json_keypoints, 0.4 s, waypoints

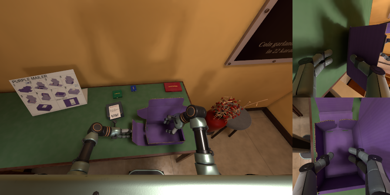R 410 -134 132, 6 45 -89, 100 1 7, 36, tips 0 -27 146, 12 26 147, -12 26 147. L 394 111 48, 14 -78 -61, 2 -61 79, 44, tips 0 31 146, 12 -30 147, -12 -30 147. Base. Head 0 53. Camera 127 0 817, 60 0 -80, 0 -100 0
{"right": {"points": [402.5, -188.7, 239.1, 381.9, -134.4, 130.3, 437.9, -134.1, 134.4], "thumb": [0.0, -27.3, 145.7], "index": [11.5, 26.2, 146.9], "middle": [-11.5, 25.7, 146.7]}, "left": {"points": [377.0, 204.8, 121.7, 394.3, 91.5, 73.8, 392.8, 130.9, 23.2], "thumb": [0.0, 31.2, 145.6], "index": [11.5, -30.2, 146.9], "middle": [-11.5, -29.9, 146.9]}, "base": [0.0, 0.0, 0.000], "head": [0.001, 0.924]}

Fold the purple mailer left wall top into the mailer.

{"right": {"points": [402.5, -188.2, 239.1, 381.8, -134.0, 130.3, 438.0, -133.6, 134.4], "thumb": [0.0, -27.0, 145.6], "index": [11.5, 25.7, 146.9], "middle": [-11.5, 26.1, 147.2]}, "left": {"points": [377.4, 209.4, 121.8, 394.7, 96.0, 73.9, 393.2, 135.4, 23.2], "thumb": [0.0, 31.4, 145.7], "index": [11.5, -30.7, 146.9], "middle": [-11.5, -29.8, 146.8]}, "base": [0.0, -3.0, 0.000]}
